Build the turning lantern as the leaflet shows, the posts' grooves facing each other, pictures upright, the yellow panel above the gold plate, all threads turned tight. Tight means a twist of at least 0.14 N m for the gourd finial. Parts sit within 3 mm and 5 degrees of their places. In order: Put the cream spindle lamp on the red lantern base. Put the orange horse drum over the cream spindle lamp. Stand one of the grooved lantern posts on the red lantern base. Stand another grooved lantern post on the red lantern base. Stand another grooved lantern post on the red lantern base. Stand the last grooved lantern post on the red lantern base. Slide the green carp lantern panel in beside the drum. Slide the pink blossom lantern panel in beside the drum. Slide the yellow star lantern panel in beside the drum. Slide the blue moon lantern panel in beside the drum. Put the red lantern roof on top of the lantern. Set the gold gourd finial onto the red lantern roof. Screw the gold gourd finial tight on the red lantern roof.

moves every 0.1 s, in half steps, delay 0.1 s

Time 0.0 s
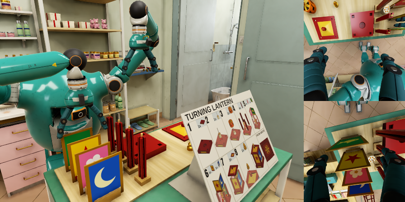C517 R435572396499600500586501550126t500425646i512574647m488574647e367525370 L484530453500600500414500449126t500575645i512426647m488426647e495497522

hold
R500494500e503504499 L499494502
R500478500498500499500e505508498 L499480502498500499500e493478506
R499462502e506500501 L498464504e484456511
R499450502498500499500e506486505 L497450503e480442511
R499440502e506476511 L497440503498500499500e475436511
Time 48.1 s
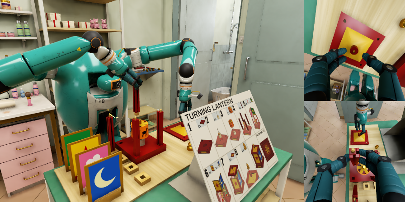C517 R480544442554572544563500422015t500484645i512516646m488516646e388525381 L536592470500600501450501413038t500528645i512473647m488473646e548507540

R512568527
R506580511e499542502
R501580503e490540502
R500566500
R500550500
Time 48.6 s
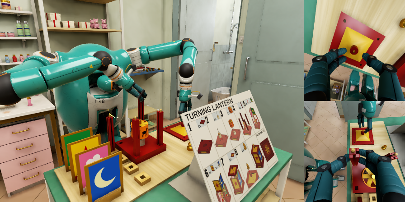C517 R482563447554572544563500422015t500484645i512516646m488516646e389535381 L536592470500600501450501413038t500528645i512473647m488473646e548507540

R500530500
R498514499
R498504499
hold
hold
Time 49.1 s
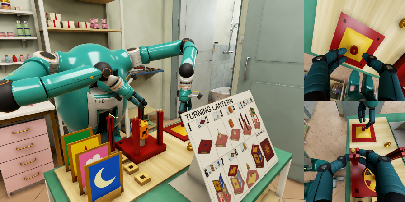C517 R482569447554572544563500422015t500484645i512516646m488516646e388538382 L536592470500600501450501413038t500528645i512473647m488473646e548507540

R502500501
R504502502
R505504504498502499500
R505506504
R505508504500502500500
R503510503500502500500
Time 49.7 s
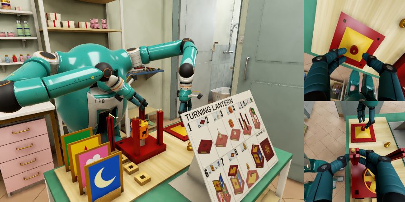C517 R483570448555572543562499422015t500484645i512516646m488516646e389539382 L536592470500600501450501413038t500528645i512473647m488473646e548507540

R501510503
R500508500
R500508500
R500510500
R500510500
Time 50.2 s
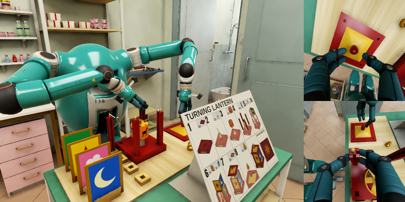C517 R483572448555572542562499421015t500484645i512516646m488516646e389541382 L536592470500600501450501413038t500528645i512473647m488473646e548507540

R500510500
R500510500
R500510500
R500508500
R500506500
